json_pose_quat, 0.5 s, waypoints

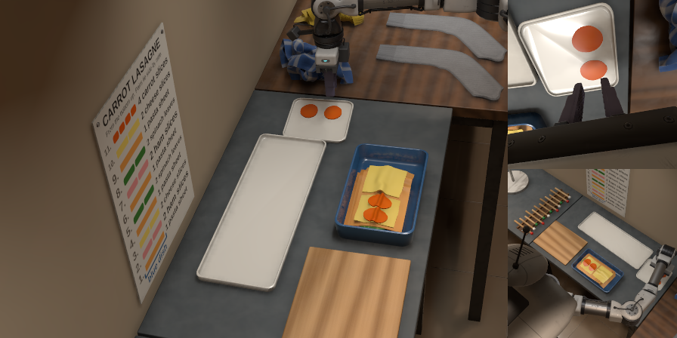R 770 -259 881, -3 2 -100, 9 -100 -2, 26. Base. Camera 404 1284 1980, 27 -72 -64, -96 -28 -9
{"arm": {"position": [0.770, -0.259, 0.881], "rotation": [0.008, -0.999, -0.044, 0.014], "gripper": 0.026}, "base": [0.000, 0.000, 0.000]}

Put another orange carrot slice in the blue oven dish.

{"arm": {"position": [0.770, -0.258, 0.818], "rotation": [0.008, -1.000, -0.023, 0.014], "gripper": 0.025}}
